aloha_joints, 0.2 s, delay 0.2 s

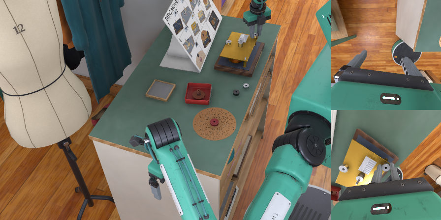R joints 111 71 -114 111 -85 84 -108, 512 -404 91, -1 0 -100, -54 -84 0, 24. L joints -51 84 79 125 104 -115 33, 348 488 224, 0 0 -100, 0 -100 0, 110. Torso joints 608. Base. Camera -75 965 1209, 44 -52 -73, -82 -57 -9
[-0.885, 1.466, 1.384, 2.182, 1.815, -2.011, 0.568, 1.00, 1.944, 1.233, -1.987, 1.943, -1.475, 1.471, -1.893, 0.21, 0.608, 0.000, 0.000, 0.000]

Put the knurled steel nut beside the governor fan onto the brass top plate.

[-0.884, 1.469, 1.385, 2.180, 1.818, -2.013, 0.569, 1.00, 1.961, 1.227, -2.010, 1.940, -1.473, 1.465, -0.995, 0.00, 0.607, 0.000, 0.000, 0.000]
